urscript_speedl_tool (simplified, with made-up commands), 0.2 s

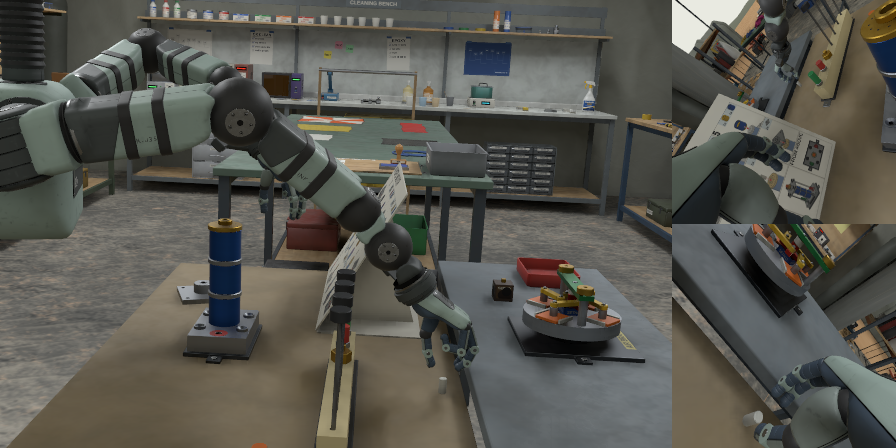R 185 450 1140, -1 100 0, 100 1 -5, 28, tips 13 19 105, 20 59 105, 5 60 105, -8 34 55. L -95 301 1501, 0 100 0, -82 0 57, 62, tips 13 -2 105, 20 -76 106, 5 -77 106, -9 -34 55. Base. Camera 502, 1 21 98, 100 -4 0

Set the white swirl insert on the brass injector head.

right: speedl(in_tool([0.001, 0.000, 0.009, 0.00, 0.00, 0.00]), a=5)
right: rq_move(168)
right: set_thumb([0.000, 0.000, 0.000])
right: set_index([0.000, 0.000, 0.000])
right: set_middle([0.000, 0.000, 0.000])
right: set_ring([0.000, 0.000, 0.000])
left: speedl(in_tool([0.000, 0.000, 0.000, 0.00, 0.00, 0.00]), a=5)
left: rq_move(60)
left: set_thumb([0.000, 0.000, 0.000])
left: set_index([0.000, 0.000, 0.000])
left: set_middle([0.000, 0.000, 0.000])
left: set_ring([0.000, 0.000, 0.000])
set_base([0.000, 0.000, 0.00])
